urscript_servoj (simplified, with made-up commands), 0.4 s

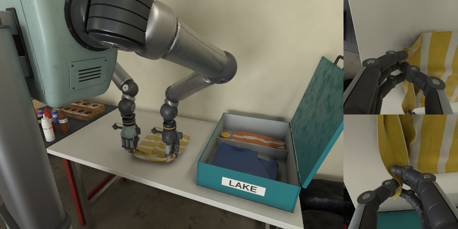R joints 69 15 -114 86 -57 -22 141, 449 -54 63, 6 1 -100, 95 30 6, 0, tips 0 -7 145, 23 -6 144, 0 8 149, -23 -3 144. L joints 73 23 -125 106 -52 -29 2, 362 117 70, 5 1 -100, 97 23 5, 0, tips 0 8 144, 23 2 144, 0 -8 149, -23 4 144. Torso joints 919. Base. Camera -212 -578 648, 72 56 -41, 61 -79 -1
right: servoj([1.1978, 0.2676, -1.9870, 1.4968, -0.9922, -0.3788, 2.4671])
right: rq_move(255)
right: set_thumb([0.000, -0.007, 0.145])
right: set_index([0.023, -0.006, 0.144])
right: set_middle([0.000, 0.008, 0.149])
right: set_ring([-0.023, -0.003, 0.144])
left: servoj([1.2763, 0.4058, -2.1839, 1.8448, -0.9147, -0.5010, 0.0298])
left: rq_move(255)
left: set_thumb([0.000, 0.008, 0.144])
left: set_index([0.023, 0.002, 0.144])
left: set_middle([0.000, -0.008, 0.149])
left: set_ring([-0.023, 0.004, 0.144])
set_torso([0.919])
set_base([0.000, 0.000, 0.0000])

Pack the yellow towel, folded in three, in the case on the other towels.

right: servoj([1.1462, 0.2668, -2.0038, 1.4679, -0.9769, -0.3596, 2.4267])
right: set_thumb([0.000, 0.005, 0.138])
right: set_index([0.023, -0.007, 0.144])
right: set_middle([0.000, -0.006, 0.143])
right: set_ring([-0.023, -0.004, 0.144])
left: servoj([1.1927, 0.3882, -2.1943, 1.7824, -0.8558, -0.4716, -0.0172])
left: set_thumb([0.000, -0.002, 0.139])
left: set_index([0.023, 0.003, 0.144])
left: set_middle([0.000, 0.005, 0.143])
left: set_ring([-0.023, 0.004, 0.143])
set_base([0.000, 0.000, 0.0001])
